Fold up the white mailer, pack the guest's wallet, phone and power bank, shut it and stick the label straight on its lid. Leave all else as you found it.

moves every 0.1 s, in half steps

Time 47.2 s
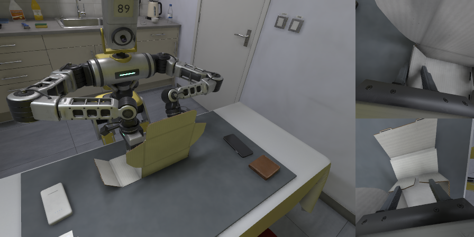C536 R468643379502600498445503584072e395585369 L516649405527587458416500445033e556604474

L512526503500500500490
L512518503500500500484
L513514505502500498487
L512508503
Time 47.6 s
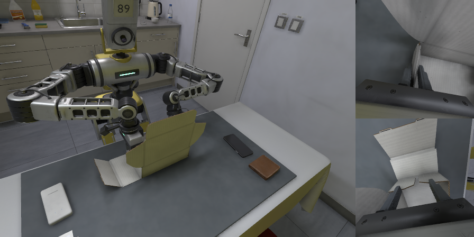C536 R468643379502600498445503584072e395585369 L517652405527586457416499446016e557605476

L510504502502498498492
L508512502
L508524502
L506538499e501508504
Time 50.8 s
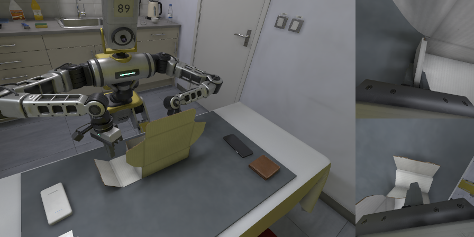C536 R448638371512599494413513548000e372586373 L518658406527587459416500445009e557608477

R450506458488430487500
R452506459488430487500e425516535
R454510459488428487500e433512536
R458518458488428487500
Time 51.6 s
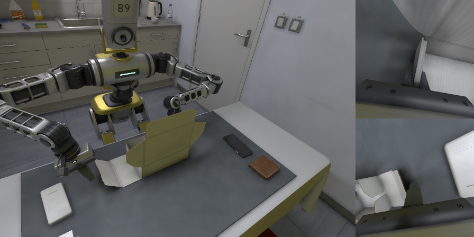C536 R437652355534594501417531453000e351594383 L518658406527587459416500445009e557607477

R550564505497478497500
R557540521
R553518528e538502478
R541506526e526498485
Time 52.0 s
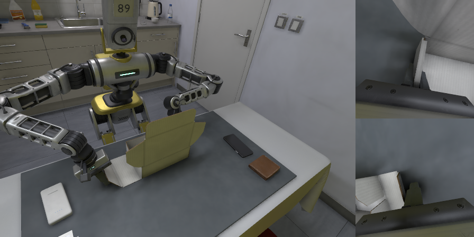C536 R448659359535594502421531448000e360597377 L518658406527587459416500445009e557607477

R527494516497502497500e514498493
R516484510495502497500e502496498
R510472508493502496500e496488501
R510462508491504494500
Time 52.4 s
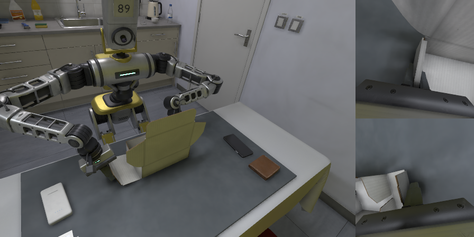C536 R452655361537593497421531447000e361595377 L518658406527587459416500445009e557608477

R514456511490504492500
R522454513488504491500
R527456516488506491500
R532460521488506491500
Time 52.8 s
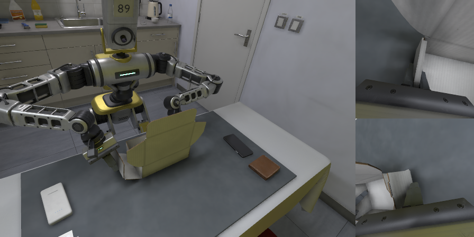C536 R456645364543589487420531448000e360593377 L518658406527587459416500445009e557608477

R538466525488504491500
R541472527487504493500
R541478527487504495500
R541484527486504499500
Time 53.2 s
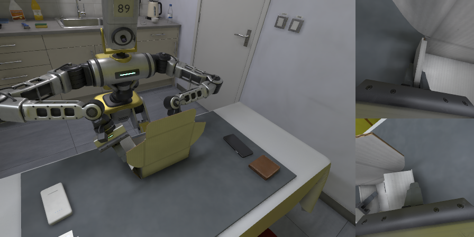C536 R464639370546585476420529448000e366591374 L518658406527587460416500445009e557608477

R541488527485502503500
R541490527484502507500
R538492525485500511500
R534494522488500516510
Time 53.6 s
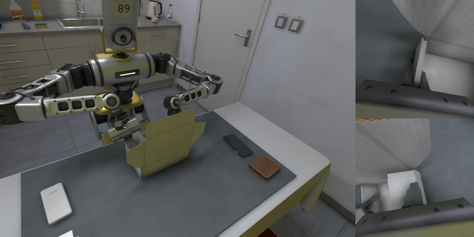C536 R473637376540585466418517446000e381588370 L518658406527587460416500445009e557608477

R524498513491500514508
R511504506493500513523e540484496
R502508500494500511500e527486500
R498512498494500511540
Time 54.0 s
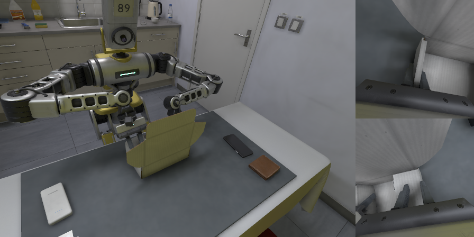C536 R475638377532586461417506445042e391585369 L518658406527587460417500445009e557607477

R498518498494500509500
R498522498496500509509
R498530500
R498536500500500502496
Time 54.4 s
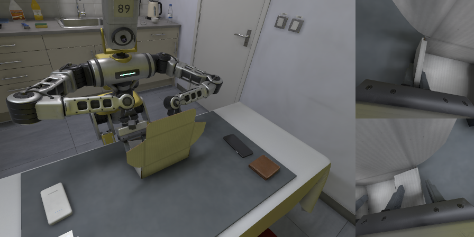C536 R474643377528587458416500445056e394586369 L518658406527587460417500445009e557608477

R497536497
R497534497500500500485
R495532495
R491532494500500502490
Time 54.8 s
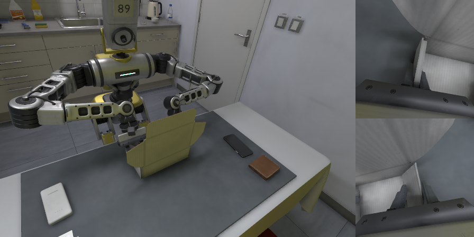C536 R474650376528586458416501445031e394589369 L518658406527587460416500445009e557608477

R491522494500500502480
R491512494500500500483
R491508494
R493506494500500502490
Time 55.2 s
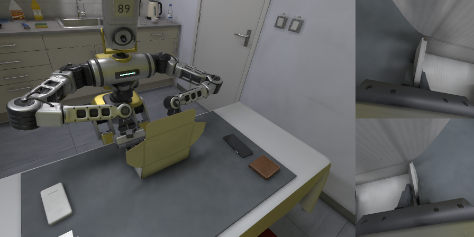C536 R472651375529586458417501445017e392591369 L518658406526587459416500445009e557608477

R493510494
R495518495
R495532497
R497548497502500502495
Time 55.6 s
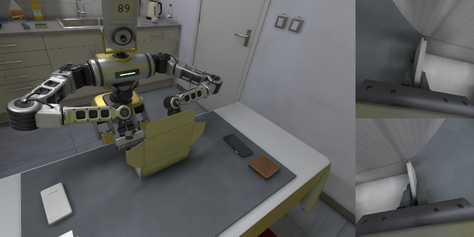C536 R472654375529586457416500445010e392592369 L518658406526587459416500445009e557608477

R498552498
R498546500
R498540500
R498544500
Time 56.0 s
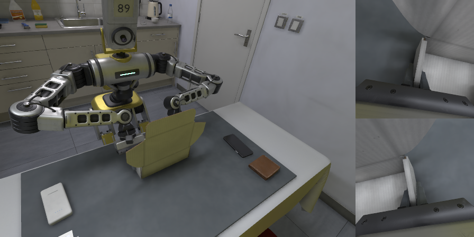C536 R472658375528586458417500445010e392594368 L518658406526587459416500445009e557608477

R498540500
R500540498
R500538498
R500536498
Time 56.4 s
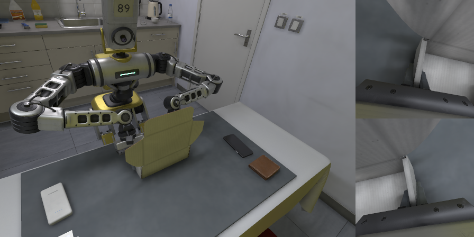C536 R472658375527587459417500445010e393594368 L518658406527587459416500445009e557608477

R500526498
R500516498
R500508498
R501500496
